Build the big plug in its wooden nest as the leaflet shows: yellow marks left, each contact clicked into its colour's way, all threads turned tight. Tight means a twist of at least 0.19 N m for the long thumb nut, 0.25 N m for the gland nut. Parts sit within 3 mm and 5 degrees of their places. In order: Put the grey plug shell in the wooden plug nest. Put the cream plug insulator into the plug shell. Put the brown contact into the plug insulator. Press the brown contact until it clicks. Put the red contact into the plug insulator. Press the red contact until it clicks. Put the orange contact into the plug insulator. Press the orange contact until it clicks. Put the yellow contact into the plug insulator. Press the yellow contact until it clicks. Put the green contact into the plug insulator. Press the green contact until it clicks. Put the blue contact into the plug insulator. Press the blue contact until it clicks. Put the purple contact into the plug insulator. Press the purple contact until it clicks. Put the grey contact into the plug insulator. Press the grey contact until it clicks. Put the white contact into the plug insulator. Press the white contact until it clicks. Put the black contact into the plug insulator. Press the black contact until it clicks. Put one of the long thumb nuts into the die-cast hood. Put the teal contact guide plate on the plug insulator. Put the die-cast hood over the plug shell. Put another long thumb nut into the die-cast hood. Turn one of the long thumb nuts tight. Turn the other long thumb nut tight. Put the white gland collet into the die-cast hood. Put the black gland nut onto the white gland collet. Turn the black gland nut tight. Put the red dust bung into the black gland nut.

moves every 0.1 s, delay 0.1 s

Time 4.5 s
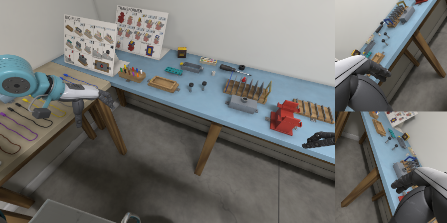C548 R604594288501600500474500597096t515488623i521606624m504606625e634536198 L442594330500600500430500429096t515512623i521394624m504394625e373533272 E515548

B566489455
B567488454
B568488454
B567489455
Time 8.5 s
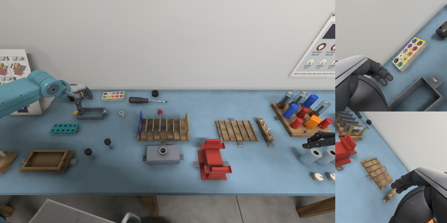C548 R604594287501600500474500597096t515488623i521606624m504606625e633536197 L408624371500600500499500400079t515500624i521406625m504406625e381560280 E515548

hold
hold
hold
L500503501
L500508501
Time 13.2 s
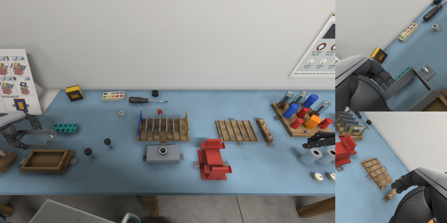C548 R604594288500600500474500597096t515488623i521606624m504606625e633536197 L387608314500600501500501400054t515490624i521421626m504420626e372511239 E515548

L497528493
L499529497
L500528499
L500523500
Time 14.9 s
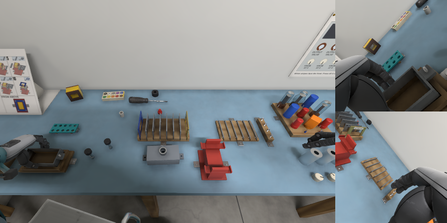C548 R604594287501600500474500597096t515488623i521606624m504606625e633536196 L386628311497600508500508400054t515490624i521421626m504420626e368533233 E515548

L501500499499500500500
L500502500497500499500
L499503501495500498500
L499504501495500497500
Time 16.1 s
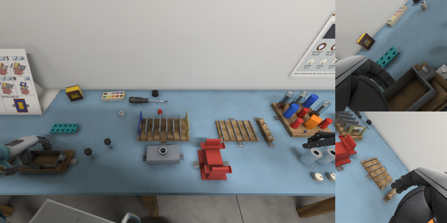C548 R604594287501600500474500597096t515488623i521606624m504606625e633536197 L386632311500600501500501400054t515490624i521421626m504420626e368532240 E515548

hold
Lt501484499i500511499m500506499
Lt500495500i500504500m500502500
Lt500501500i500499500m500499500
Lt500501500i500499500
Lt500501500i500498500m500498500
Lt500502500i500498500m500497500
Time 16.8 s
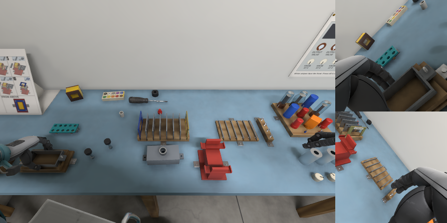C548 R604594287501600500474500597096t515488623i521606624m504606625e633536197 L385632311500600501500501400059t515492624i521418626m504418626e368532240 E515548

Lt500505500i500493500m500493500
Lt500509500i500489500m500490500
Lt500506500
Lt500502500
hold
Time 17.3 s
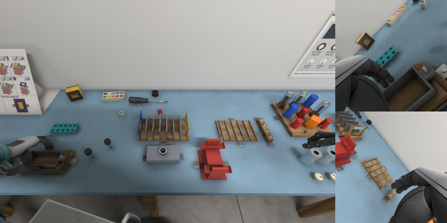C548 R604594287501600500474500597096t515488623i521606624m504606625e633536197 L385632311500600501500501400076t515500625i521408626m504409626e368532240 E515548

hold
L500499500
L500494500
L500487500
L500474500
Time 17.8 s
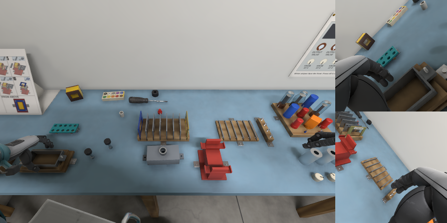C548 R604594287501600500474500597096t515488623i521606624m504606625e633536197 L385630311500600501500501400076t515499625i521407626m504408626e368530239 E515548

L500462501
L503456507501499500500
L508457517
L514472531
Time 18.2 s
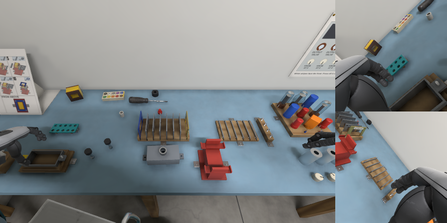C548 R604594287501600500474500597096t515488623i521606624m504606625e633536197 L386614313500600502501502400076t515499625i521407626m504408626e371515239 E515548

L519488544500499500500
L522497550501498500500
L523499550
L523499550501499500500
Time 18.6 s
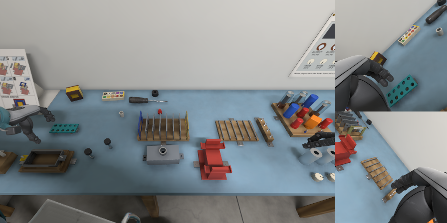C548 R604594287501600500474500597096t515488623i521606624m504606625e633536196 L395609331500600502503502400076t515499625i521407626m504408626e370521254 E515548

L523499550501499500500
L522500551501498501500
L522500550
L523499550502499500500
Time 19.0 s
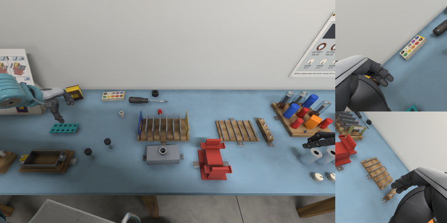C548 R604594287501600500474500597096t515488623i521606624m504606625e633536197 L404609353500600502505502400076t515499625i521407626m504408626e372539270 E515548

L523499550502499500500e521537538
L522500550
L523500550502498501500
L523501550
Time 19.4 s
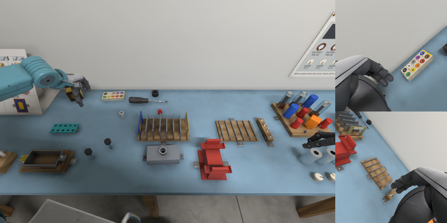C548 R604594288501600500474500597096t515488623i521606624m504606625e633536197 L414609374500600503506503400076t515499625i521407626m504408626e383554287 E515548

L522500550
L521503549502499501500
L519509545502498501500
L514519533
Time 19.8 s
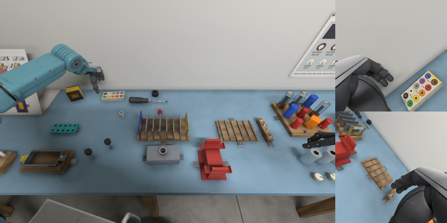C548 R604594287501600500474500597096t515488623i521606624m504606625e633536197 L424610395500600504508504400076t515499625i521407626m504408626e402561303 E515548

L508529521
L502535510502499501500
L499535504
L499528501
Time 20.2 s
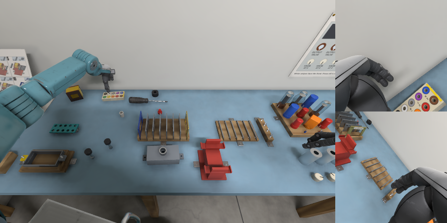C548 R604594287501600500474500597096t515488623i521606624m504606625e633536197 L427623403499600505510505401076t515499625i521407626m504408626e413566307 E515548

L499518500
L499509500
hold
L500500500
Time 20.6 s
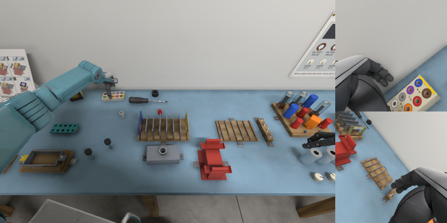C548 R604594288501600500474500597096t515488623i521606624m504606625e633536197 L427629403499600505510505401076t515499625i521407626m504408626e415567307 E515548

hold
L500501500t500498500i500501500m500502500
L500503500i500499500m500500499
L501507501500500499500t500492500i500504500m500503499
L500512501t500499500i500503500m500501500
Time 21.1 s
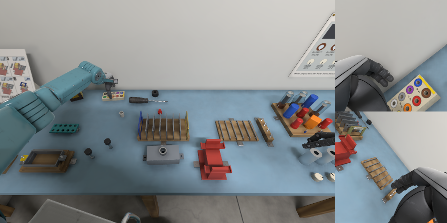C548 R604594287501600500474500597096t515488623i521606624m504606625e633536197 L427630403499600505510506401074t515497625i521407626m504409625e416568307 E515548

L500516500t500494500m500503500
L500514500t500502500m500500501
L500510500
Lm500499500
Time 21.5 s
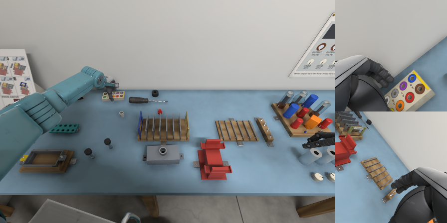C548 R604594287501600500474500597096t515488623i521606624m504606625e633536197 L427636403500600505510505401068t515494625i521410626m504410626e419570308 E515548

L500502500
hold
hold
Lt500498500i500501500m500503500
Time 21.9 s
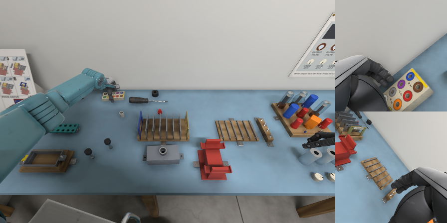C548 R604594287501600500474500597096t515488623i521606624m504606625e633536197 L427637403500600505510505401070t515495625i521410626m504410625e420570308 E515548

Lt500496500i500503500m500505500
Lm500505500
Lt500496500i500503500m500505500
Lt500496500i500503500m500505500
Li500503500m500505500
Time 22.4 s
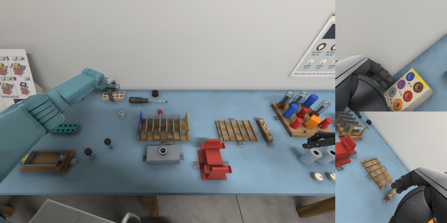C548 R604594287501600500474500597096t515488623i521606624m504606625e633536197 L427637404500600506510505401061t515491625i521414626m504416625e420570308 E515548

Lt500496500i500504500m500505500
Lt500496500m500505500
Lt500496500i500504500m500505500
Lt500496500i500504500m500505500
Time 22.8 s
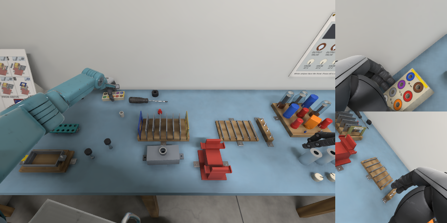C548 R604594287501600500474500597096t515488623i521606624m504606625e633536197 L427637404500600506510505401052t515487625i521418626m504422625e420570308 E515548

Lt500501500i500504500m500500499
Li500505500
Li500505500
Li500506500
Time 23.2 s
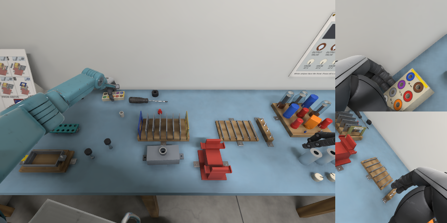C548 R604594287501600500474500597096t515488623i521606624m504606625e633536197 L427637404500600506510505401051t515488625i521422626m504422625e420570308 E515548

Lt500495499i500503499m500501500
Lt501486499i500506499m500503500
Lt501479497i500510498m500506500
Lt502479497i500512498m500506499
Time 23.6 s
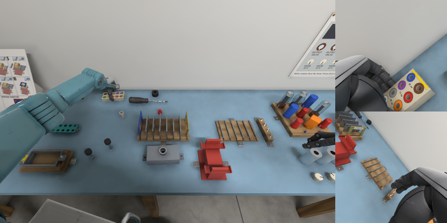C548 R604594287501600500474500597096t515488623i521606624m504606625e633536197 L427637403500600505510505401048t515486624i521424626m504423625e420570308 E515548

L500499500t501479496i500515497m500508498
L500494500
L500487500
L500476500499501500500e485488499
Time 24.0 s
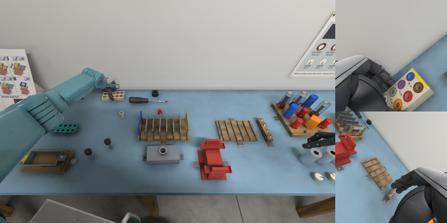C548 R604594287501600500474500597096t515488623i521606624m504606625e633536197 L427635403500600505510505401046t515486624i521424625m504423625e418569307 E515548

L500464500499502500500
L500455499500504500500
L501451497500507500500
L504453487499511500500
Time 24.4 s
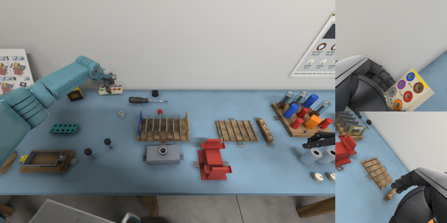C548 R604594287500600500474500597096t515488623i521606624m504606625e633536197 L427617403500600505504505400046t515486624i521424625m504423625e409562306 E515548

L508459475499514500500
L511472462499516500500
L514482455498518500500
L515488452498519500500
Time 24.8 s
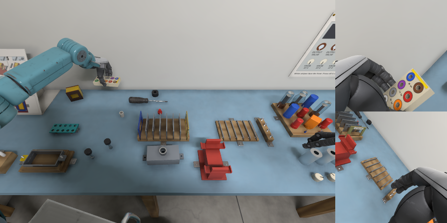C548 R604594287500600500474500597096t515488623i521606624m504606625e633536197 L431604391500600504484504401046t515486624i521424625m504424625e394558298 E515548

L515489451498519500500
L515490451498519500500
L515490451498519500500e478483478
L516490452498519500500t502479497
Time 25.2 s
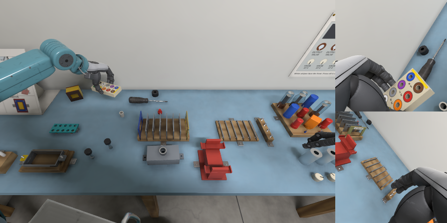C548 R604594287500600500474500597096t515488623i521606624m504606625e633536197 L438600370500600502457502410046t515486624i521424625m504423625e383552287 E515548

L515489453498518500500
L514491456498517500500
L512492462498515500500
L509494474499510499500
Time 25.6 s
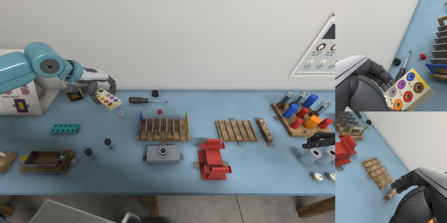C548 R604594288500600500474500597096t515488623i521606624m504606625e633536197 L443596351499600501436500424046t515486624i521424625m504424625e377546280 E515548

L506496484499506499500
hold
L501500498
hold
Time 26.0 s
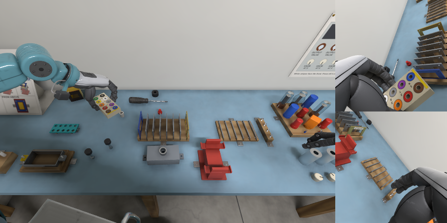C548 R604594288501600500474500597096t515488623i521606624m504606625e633536197 L446594344500600500430500429046t515486624i521424625m504424625e376545278 E515548

hold
hold
B498505503
B495515507
B491526513
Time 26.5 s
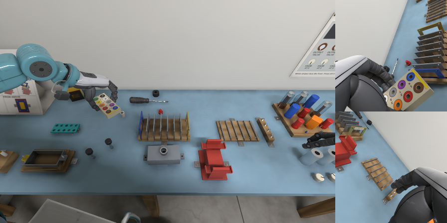C548 R603594288500600500474500597096t515488623i521606624m504606625e632536197 L445594344499600500430499429046t515486624i521424625m504424625e375545278 E515548

L496500500 B487536518
B484544522
B481550524
B479555527
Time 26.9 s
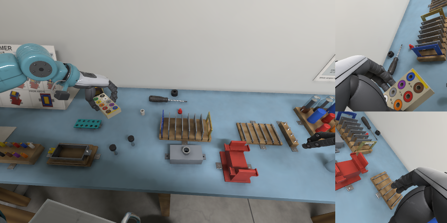C548 R603594288500600500474500597096t515488623i521606624m504606625e633536197 L445594344500600500430500429046t515486624i521424625m504424625e376545278 E515548

B478559529
B478561531
B478561530
B479558529
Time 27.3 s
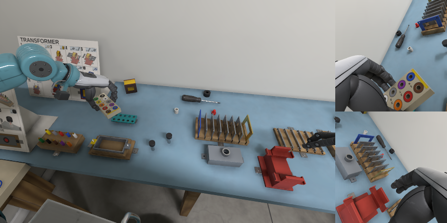C548 R604594287501600500474500597096t515488623i521606624m504606625e633536197 L446594344500600500430500429046t515486624i521424625m504424625e376545278 E515548

B480554527
B482548525
B484541521
B488533516
